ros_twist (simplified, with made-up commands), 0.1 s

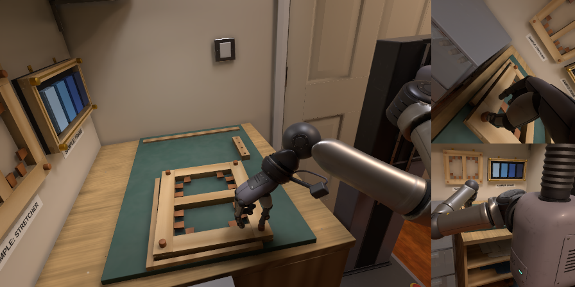R 158 -596 60, 0 -3 -100, -2 -100 3, 19, tips 13 16 104, 13 60 106, 6 36 62, -8 34 56. Base. Camera 513 -708 449, -88 13 -46, 18 98 -8

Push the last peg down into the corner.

twist: {linear: {x: 0.000, y: 0.000, z: 0.000}, angular: {x: 0.00, y: 0.00, z: 0.00}}
gripper: {position: 0.004}
thumb: {thumb_x: 0.000, thumb_y: 0.000, thumb_z: 0.000}
index: {index_x: 0.000, index_y: 0.000, index_z: 0.000}
middle: {middle_x: 0.000, middle_y: 0.000, middle_z: 0.000}
ring: {ring_x: 0.000, ring_y: 0.000, ring_z: 0.000}
cmd_vel: {linear: {x: 0.000, y: 0.000}, angular: {z: 0.00}}
